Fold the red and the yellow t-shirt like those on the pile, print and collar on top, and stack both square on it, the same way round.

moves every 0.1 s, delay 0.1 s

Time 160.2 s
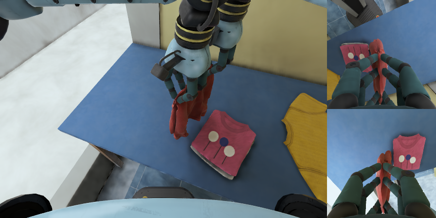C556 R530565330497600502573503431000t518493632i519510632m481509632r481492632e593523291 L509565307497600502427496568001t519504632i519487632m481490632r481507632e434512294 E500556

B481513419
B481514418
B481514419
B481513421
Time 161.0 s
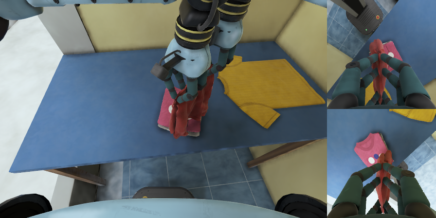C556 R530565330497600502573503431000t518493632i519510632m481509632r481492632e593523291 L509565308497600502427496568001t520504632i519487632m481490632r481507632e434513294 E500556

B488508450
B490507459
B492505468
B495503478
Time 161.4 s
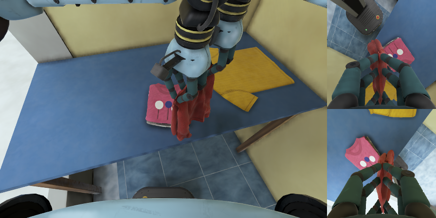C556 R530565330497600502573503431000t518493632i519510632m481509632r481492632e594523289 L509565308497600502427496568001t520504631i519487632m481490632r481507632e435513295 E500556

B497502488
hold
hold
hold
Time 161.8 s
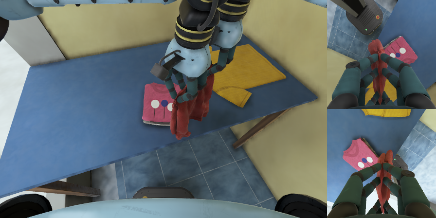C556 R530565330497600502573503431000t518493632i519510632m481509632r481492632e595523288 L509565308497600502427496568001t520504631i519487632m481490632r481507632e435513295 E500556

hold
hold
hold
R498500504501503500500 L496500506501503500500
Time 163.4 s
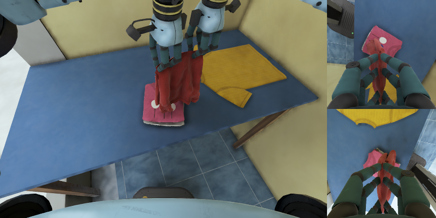C556 R525565351495599510545512412000t518494632i519510632m481509632r481492632e585523293 L498565337495599510455489589001t520504631i519487632m481490632r481507632e432518297 E500556

R490500529504515502500 L483499545505515501500
R490500529505515502500 L484499544505515501500
R489500528505515501500 L485500543505515501500
R489500527505515501500 L486500541505515501500
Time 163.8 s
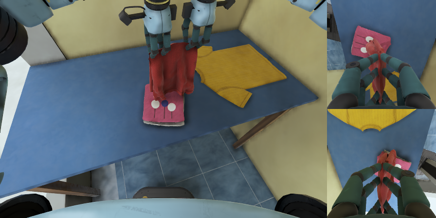C556 R522565362495599516527517405000t518494632i519510632m481509632r481492632e575523297 L492565354496599516473484595001t520504631i519487632m481490632r481507632e434521299 E500556

R490499526504514501500 L486500540505514501500
R490499524504513501500 L487499538504513501500
R491499522504512500500 L488499536504512501500
R491500520504511500500 L490499533504511501500
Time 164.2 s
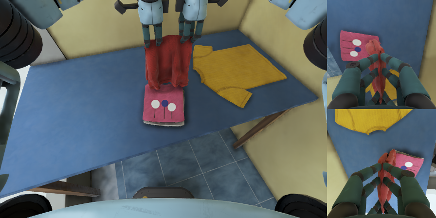C556 R519565370497598520514520403000t518494632i519510632m481509632r481492632e568524299 L489565366497598519486481597001t520504631i519487632m481490632r481507632e437524300 E500556

R492500519503510500500 L491500530504511500500
R493499517503509500500 L492499526504509500500
R494499514503508500500 L493499522503508500500
R495499508 L495499514
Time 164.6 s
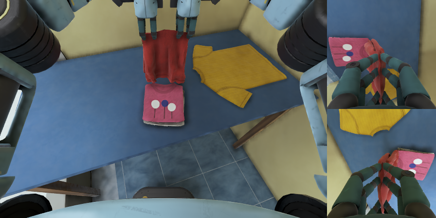C556 R516565377500597523503523403000t518494632i519510632m481509632r481492632e559526301 L486565376500597522498478597001t520504631i519487632m481490632r481507632e442526301 E500556

L498499506502503500500
hold
hold
hold
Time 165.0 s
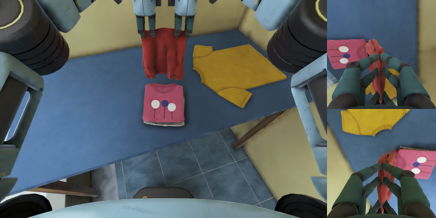C556 R515565379500597524499524403000t518494632i519510632m481509632r481492632e554526301 L485565379500597524501476597001t520504631i519487632m481490632r481507632e446527301 E500556

hold
hold
R501500498
R502500497500501500500
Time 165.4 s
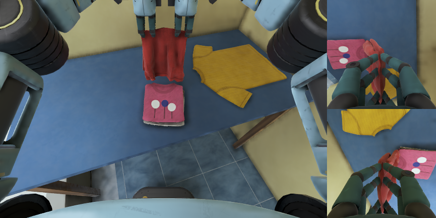C556 R515565379500597524500524403000t518494632i519510632m481509632r481492632e555526301 L485565379501597524501476597001t520504631i519487632m481490632r481507632e445527301 E500556

L500499497
hold
hold
R500499498
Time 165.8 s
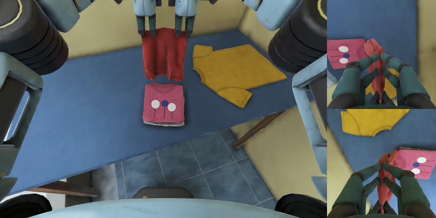C556 R516565379501597524499524403000t518494632i519510632m481509632r481492632e555526301 L485565379501597524501476597001t520504631i519487632m481490632r481507632e445527301 E500556

hold
hold
hold
hold
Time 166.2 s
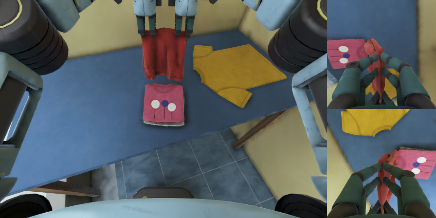C556 R516565379501597524499524403000t518494632i519510632m481509632r481492632e555526301 L485565379501597524501476597001t520504631i519487632m481490632r481507632e445527301 E500556

hold
hold
hold
hold
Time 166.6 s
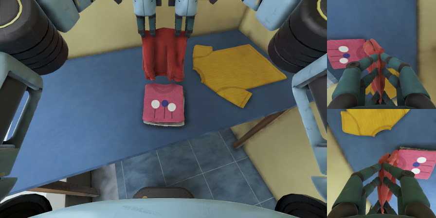C556 R515565379501597524499524403000t518494632i519510632m481509632r481492632e555526301 L485565379501597524501476597001t520504631i519487632m481490632r481507632e445527301 E500556

hold
hold
hold
hold
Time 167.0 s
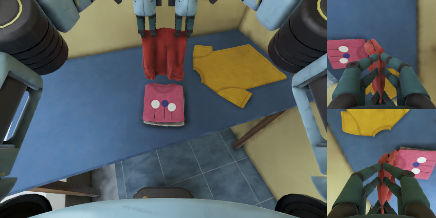C556 R515565379501597524499524403000t518494632i519510632m481509632r481492632e555526301 L485565379501597524501476597001t520504631i519487632m481490632r481507632e445527301 E500556

hold
hold
hold
hold
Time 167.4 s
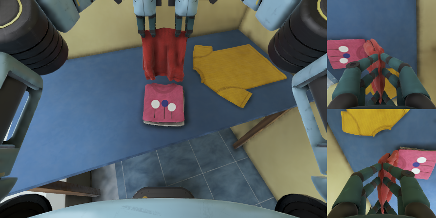C556 R515565379501597524499524403000t518494632i519510632m481509632r481492632e555526301 L485565379501597524501476597001t520504631i519487632m481490632r481507632e445527301 E500556

hold
hold
hold
hold
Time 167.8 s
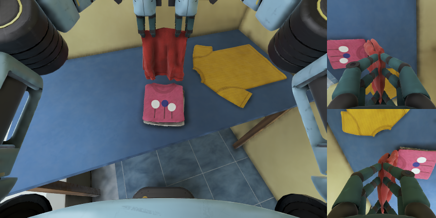C556 R515565379501597524499524403000t518494632i519510632m481509632r481492632e555526301 L485565379501597524501476597001t520504631i519487632m481490632r481507632e445527301 E500556

hold
hold
hold
hold
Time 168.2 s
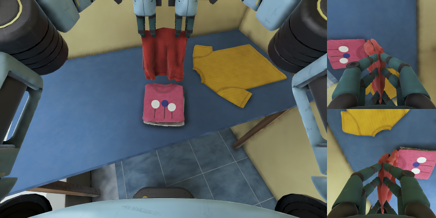C556 R515565379501597524499524403000t518494632i519510632m481509632r481492632e555526301 L485565379501597524501476597001t520504631i519487632m481490632r481507632e445527301 E500556

hold
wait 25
R500501500502500500500 L499502500502500500500
R499503503503500501500e499500500 L498504502503501500500
R498505504505500501500 L498506504504501500500
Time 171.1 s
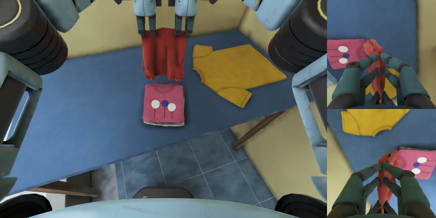C556 R515565379501597525499525403000t518494632i519510632m481509632r481492632e555526301 L485565379501597525501475597001t520504631i519487632m481490632r481507632e445527301 E500556

R498506504505500500500 L498506504505501500500
R499507503505500500500 L498507503505500500500
R499507502505500500500 L498507502505500500500
R499508501505500500500 L498508501505500500500
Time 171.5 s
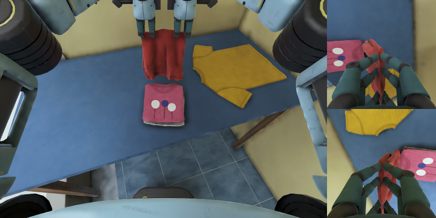C556 R515568381500595530499530405000t518494632i519509632m481509632r481492632e557526301 L484568381501595530501470595001t520504631i519487632m481490632r481507632e442528302 E500556

R499508500504500500500 L498509500
R500509499 L498509498
R500509496 L499509495501500500500
R500509491 L499509491
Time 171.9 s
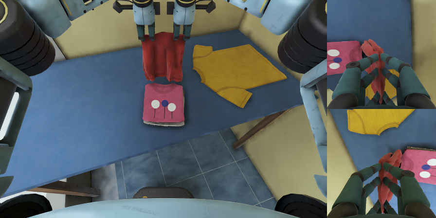C556 R514571381500594534499534406000t518494632i519509632m481509632r481492632e559527301 L484571382501594534501466594001t520504631i519487632m481490632r481507632e438529302 E500556

R500509486 L500509486
R500509481 L499509481499500500500
R500509478499500500500 L500509477
R500510476498500500500 L500510476498500500500
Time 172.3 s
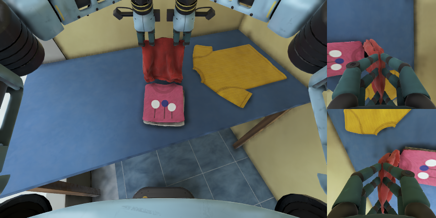C556 R514574377500594534499534406000t518494632i519509632m481509632r481492632e564527301 L484574378500594534501466594001t520504631i519487632m481490632r481507632e434529302 E500556

R500511476e515497496 L500511476
R500512475 L499512475
R500512474498500501500 L499513474498500500500
R500513473 L499513473
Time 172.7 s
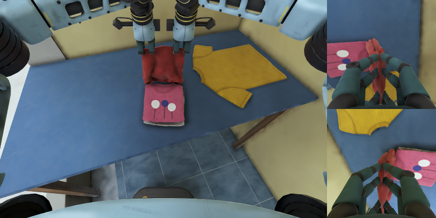C556 R514578370500594533499533406000t518494632i519509632m481509632r481492632e570526299 L484578370500595533501467595001t520504631i519487632m481490632r481507632e427528301 E500556

R501513473 L499513473
R500514473 L500514474r500461468
R500514474 L500514474e488499496
R500514475 L500514475
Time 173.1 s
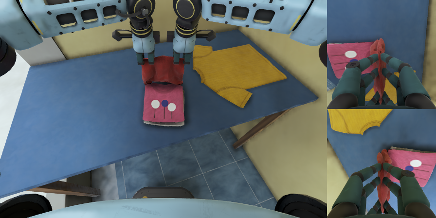C556 R514583361500595532499532405000t518494632i519509632m481509632r481492632e575526298 L484583362500595532501468595001t520504631i519487632m481490632r481507632e421529300 E500556

R500514477 L500513476
R500513478501501500500e507498497 L499513478501500500500
R500513479 L500513479
R500512480502500500500 L499513480502501500500
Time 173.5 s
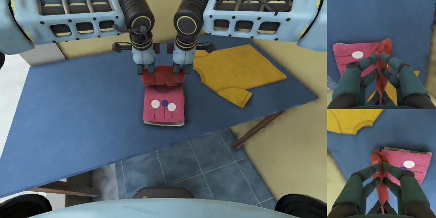C556 R514587354500595532499532405000t518494632i519509632m481509632r481492632e579526297 L484587354500595532501468595001t520504631i519487632m481490632r481507632e418528298 E500556

R500512481 L500512481
R500512483502500500500 L500512483502501500500
R500511484 L500511484
R500510486502500500500 L500510486502500500500
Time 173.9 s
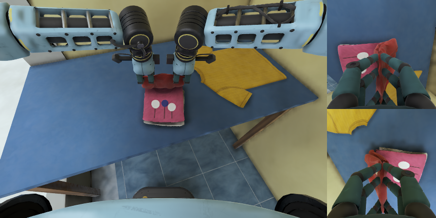C556 R514592348500594534499534406000t518494632i519509632m481509632r481492632e581525296 L484592349501594534501466594001t520504631i519487632m481490632r481507632e415529297 E500556

R500508487 L500508487
R500506491 L500506491
hold
hold
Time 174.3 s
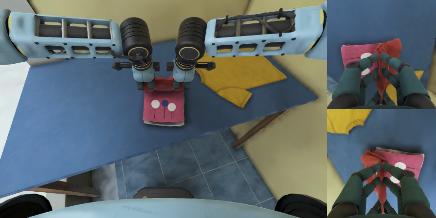C556 R514594345500593536499536407000t518494632i519509632m481509632r481492632e583526296 L484595345501593536501464593001t520504631i519487632m481490632r481507632e413529297 E500556

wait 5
R500499500
hold
hold
hold
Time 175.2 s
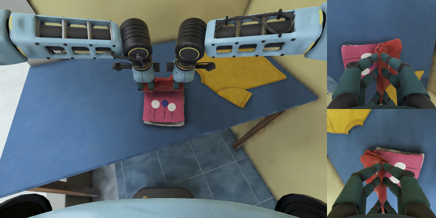C556 R514595345500593536499536407000t518494632i519509632m481509632r481492632e583526296 L484595345501593536501464593001t520504631i519487632m481490632r481507632e413530297 E500556

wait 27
R500502495501500500500 L500502495501499500500
R500506491502500500500 L500505492502499501500
R500509487503500500500 L500509488503499501500
R500511485504501500500 L500511485503500500500
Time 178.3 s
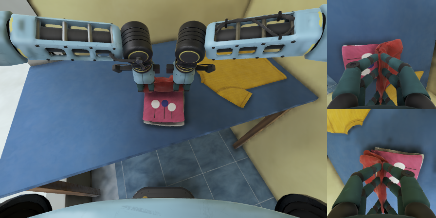C556 R514596343500593537500537407000t518494632i519509632m481509632r481492632e583526296 L484596344500593537501463593001t520504631i519487632m481490632r481507632e413530297 E500556

R500513484505501500500 L499514483504500500500
R500515482505501500500 L499515482505501500500
R500517481506501500500e498501501 L500517482506501500500
R500518480506500500500 L500518481507501500500
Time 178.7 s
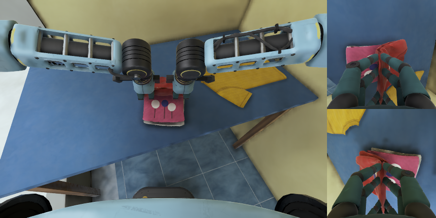C556 R514600339500591542499542409000t518494632i519509632m481509632r481492632e584527296 L483600339500591541501459591001t520504631i519487632m481490632r481507632e412530297 E500556

R500519480507500500500 L500519480508500500500
R500520480508500500500 L500520480508500500500e505505503
R501522481510500499500 L500521481509500500500
R501522481511500500500 L500522481511500500500
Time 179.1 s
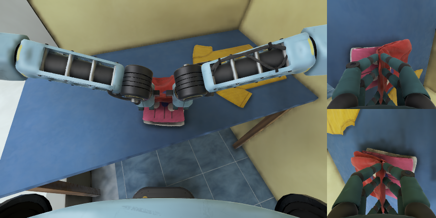C556 R514607333501587549499549413000t518493632i519509632m481509632r481492632e583528296 L483607333500587549501451587001t520504631i519488632m481490632r481507632e412532297 E500556

R500521482512500500500 L500521482512500500500
R500519483512500500500 L500520483512500500500
R500517484511500500500 L500517484511500500500
R500515486510500500500 L500515486510500500500
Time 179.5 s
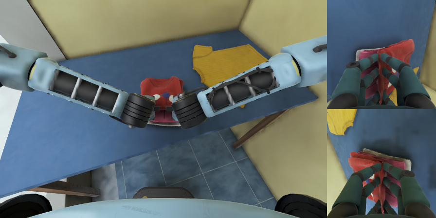C556 R514614327501580561499561420000t518493632i519509632m481509632r481492632e580531299 L483614328500580560501440580000t520504631i519488632m481490632r481507632e415536299 E500556

R499512487509500500500m500459467 L500512488509500500500
R499510489508500500500 L500510489507500500500
R499508491506500500500 L500508491506500500500
R500506492505500500500 L500507491505501500500
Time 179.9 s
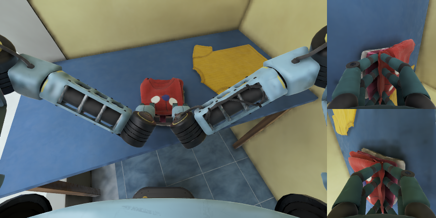C556 R514618324501572569499569428000t518493632i519509632m481509632r481492632e575536302 L483618324500572569500431572000t520504631i519488632m481490632r481507632e419540302 E500556

Le506503502
hold
hold
hold
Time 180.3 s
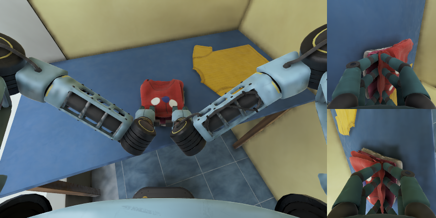C556 R514619323501570571499571430000t518493632i519509632m481509632r481492632e573537302 L483618323501570571501429570000t520504631i519488632m481490632r481507632e420541302 E500556

R500501500500500500500
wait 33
R501500499 L500503499
R501499498 L500503498
R502499497 L501503497500499500500
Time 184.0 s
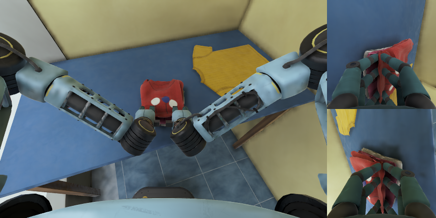C556 R514619323501570571499571430000t518493632i519509632m481509632r481492632e573537303 L484618323501570571501429570000t520504631i519488632m481490632r481507632e420541302 E500556

R502498496 L501502496
R502498496 L501501495
R502498496501500500500 L501501495
L501501496
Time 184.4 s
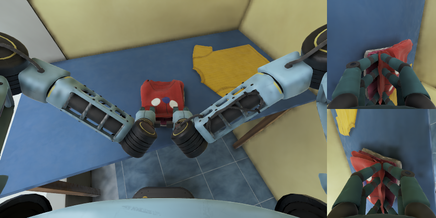C556 R514618321501570571499571430000t518493632i519509632m481509632r481492632e574537302 L484618322500570572500428570001t520504631i519488632m481490632r481507632e421541302 E500556

hold
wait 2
L500501498499501500500i500543468
R500499498t501525484i500462473m500464474r500535474 L500500497t499476484i500538474m500537473r500466474
R500498497t501508493i500482489m500484489r500516489 L500499497500501500500t499494494i500519490m500517489r500486490
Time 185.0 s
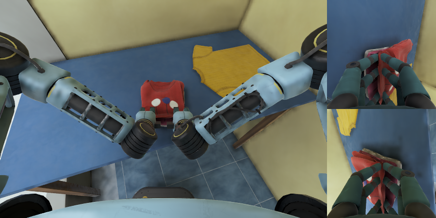C556 R515618321501570572499572430000t518493632i519509632m481509632r481492632e574537302 L484618321500570572500428570001t520504631i519488632m481490632r481507632e422541303 E500556

R500497497t501491499i500505498m500505498r500494498 L500499496t499511499i500498498m500496498r500507498
R500497496t500487500i500511499m500511499r500488499 L500498496t499515500i500492499m500489499r500513500
R501497495t500486501i500513500m500512500r500487500 L500498495t499515501i500489500m500488500r500513501
R500498494t500492501m500510501 L500497494i500489501m500488501r500512501
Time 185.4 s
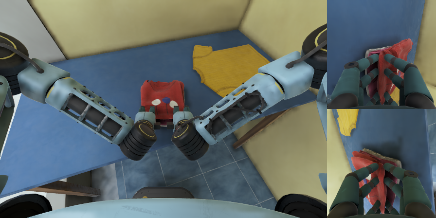C556 R515617320501570572499572430015t519484631i519515631m481515630r481485631e574537302 L484618320501570572501428570014t519516631i519486630m481486630r481515631e421541302 E500556

R500498494t500498500i500504500m500504500r500497500 L500498494t500502500i500491501m500490501r500504500
R500498493t500501500m500501501 L500499493i500493501m500491501r500500499
R500498492500500499500 L500499491t500498500i500494501r500498500
R500498489i500499500 L501499489i500501500
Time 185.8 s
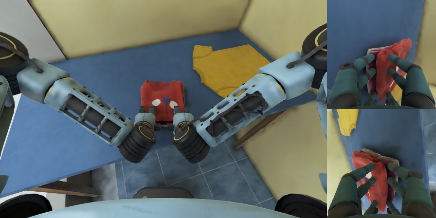C556 R515617318501570572499572430025t518479631i519521631m481521631r481479631e574536302 L484617318501570572501428570028t519521631i519477631m481478631r481522631e421541303 E500556

R500499487m500499500 L500498487i500503500m500501500
R500499485e495499502 L500498486i500504500m500504500
R500498486e493499501 L500498486m500505500
R500497487 L500497487
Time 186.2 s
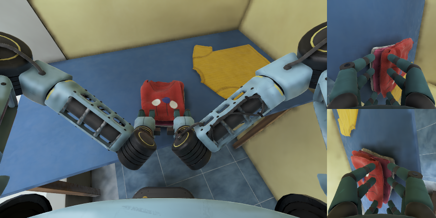C556 R515616314501570572500572430024t518480631i519520631m481520631r481479631e572537302 L484617314501570572501428570025t519520631i519479631m481477631r481521631e423542303 E500556

R500496489499500500500 L500496489499500500500
R500493491498500500500 L500493490497500500500
R500490491495500500500 L500490492495500500500e496491497
R499486492492500500500 L500486493492500500500
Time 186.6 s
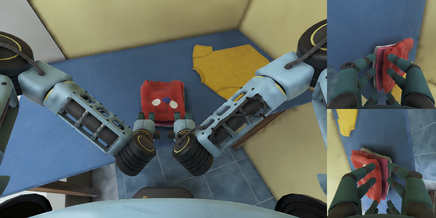C556 R515614311501571571500571429024t519480631i519520631m481520631r481479631e571536303 L484615311501571570501430571024t519520631i519480631m481480631r481521631e423542303 E500556

R500482494490500500500 L500482494490500500500
R500478495488500500500 L500478495487500500500
R500476496485500500500 L500476496486500500500
R500473497483500500500 L500473497484500500500
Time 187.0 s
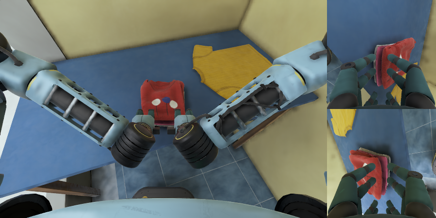C556 R515608309501578562500562422024t518480631i519520631m481520631r481479631e576532300 L484609309501579561501439579024t519520631i519480631m481480631r481520631e419537301 E500556

R500472498483500501500 L500472497484500500500
R500479498488500501500 L500479498488500500500
L501488498493500500500
hold
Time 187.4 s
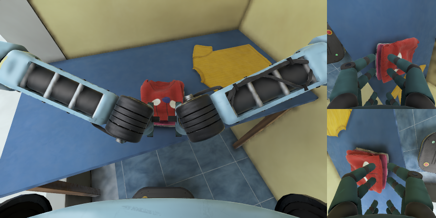C556 R515601308501588548499548412024t518480631i519520631m481520631r481479631e584527296 L484601308501588548501452588024t519520631i519480631m481480631r481520631e412533298 E500556

hold
R500499499
hold
B502498500
B507492500
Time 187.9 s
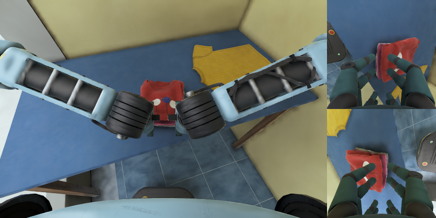C556 R515600308501588547499547412024t518480631i519520631m481520631r481479631e585527295 L484601308501589546501454589024t519520631i519480631m481480631r481520631e412532297 E500556

B514482499
B522473499
B529465499
R503501501 B534458499
